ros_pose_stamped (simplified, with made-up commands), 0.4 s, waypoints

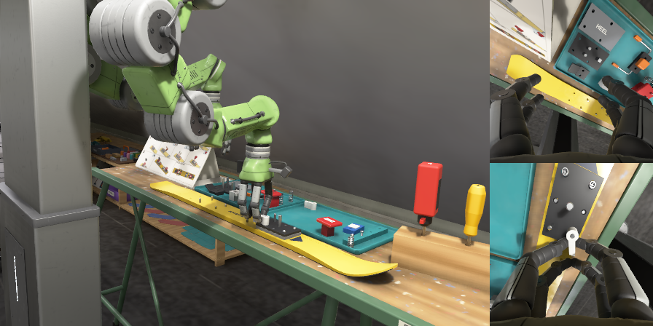R 349 -104 903, 0 0 -100, -93 -37 0, 5, tips 19 -9 147, 18 11 147, -18 5 145, -18 -6 146. L 468 251 1010, 0 0 -100, 49 -87 0, 94, tips 18 55 147, 18 -55 147, -18 -55 147, -18 55 147. Base. Camera -359 -856 1249, 65 73 -20, 75 -66 4
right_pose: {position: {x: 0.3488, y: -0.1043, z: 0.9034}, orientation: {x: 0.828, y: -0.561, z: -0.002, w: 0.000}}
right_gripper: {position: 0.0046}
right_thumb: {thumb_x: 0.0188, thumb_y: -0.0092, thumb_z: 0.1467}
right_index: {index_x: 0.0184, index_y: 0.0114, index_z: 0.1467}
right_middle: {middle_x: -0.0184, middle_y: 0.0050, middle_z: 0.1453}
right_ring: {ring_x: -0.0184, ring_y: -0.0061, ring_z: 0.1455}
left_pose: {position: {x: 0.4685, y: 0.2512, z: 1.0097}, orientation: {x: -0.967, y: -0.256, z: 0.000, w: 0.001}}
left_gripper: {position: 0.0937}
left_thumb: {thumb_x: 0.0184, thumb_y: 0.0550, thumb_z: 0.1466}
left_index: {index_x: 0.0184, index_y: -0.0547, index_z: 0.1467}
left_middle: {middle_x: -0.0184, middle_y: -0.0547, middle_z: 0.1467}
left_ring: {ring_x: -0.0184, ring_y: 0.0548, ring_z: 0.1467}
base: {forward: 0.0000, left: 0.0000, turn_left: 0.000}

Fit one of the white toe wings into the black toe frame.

right_pose: {position: {x: 0.3487, y: -0.1044, z: 0.9061}, orientation: {x: 0.828, y: -0.561, z: -0.002, w: 0.000}}
right_gripper: {position: 0.0095}
right_thumb: {thumb_x: 0.0188, thumb_y: -0.0121, thumb_z: 0.1472}
right_index: {index_x: 0.0184, index_y: 0.0145, index_z: 0.1472}
right_middle: {middle_x: -0.0184, middle_y: 0.0078, middle_z: 0.1458}
right_ring: {ring_x: -0.0184, ring_y: -0.0091, ring_z: 0.1458}
left_pose: {position: {x: 0.4686, y: 0.2515, z: 1.0097}, orientation: {x: -0.967, y: -0.256, z: 0.001, w: 0.001}}
left_gripper: {position: 0.0942}
left_thumb: {thumb_x: 0.0184, thumb_y: 0.0550, thumb_z: 0.1462}
left_index: {index_x: 0.0184, index_y: -0.0554, index_z: 0.1467}
left_middle: {middle_x: -0.0184, middle_y: -0.0554, middle_z: 0.1467}
left_ring: {ring_x: -0.0184, ring_y: 0.0551, ring_z: 0.1467}
base: {forward: 0.0001, left: 0.0002, turn_left: 0.000}
